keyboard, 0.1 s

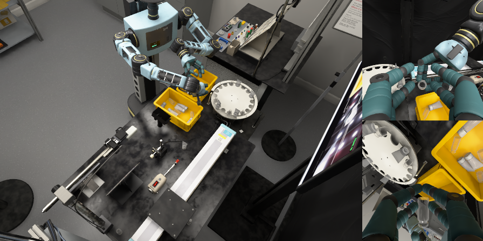R 172 1074 869, 33 81 49, -92 39 -2, 0, tips 19 -7 130, 19 6 130, -19 17 131, -19 -15 131. L 152 1004 930, 54 21 -81, -81 -12 -57, 27, tips 19 21 131, 19 -22 131, -19 -22 131, -19 22 131. Base. Camera 2110, 5 85 53, 100 -5 0

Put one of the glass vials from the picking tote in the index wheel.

L> d1 f4 s2 x1
